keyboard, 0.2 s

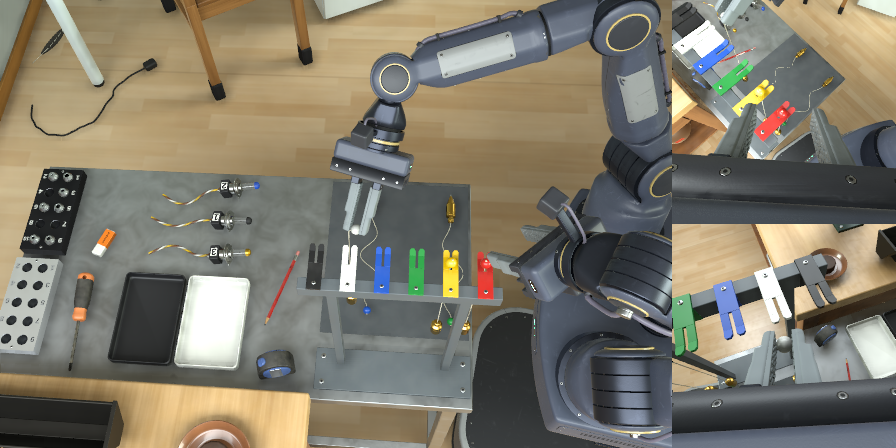R -14 958 492, -26 66 -71, -94 0 35, 14. L 192 852 399, -39 77 51, 79 0 61, 50. Camera 1370, -4 89 46, 100 5 0

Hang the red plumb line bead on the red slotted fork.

R> d1 r7 i1 e2 x14
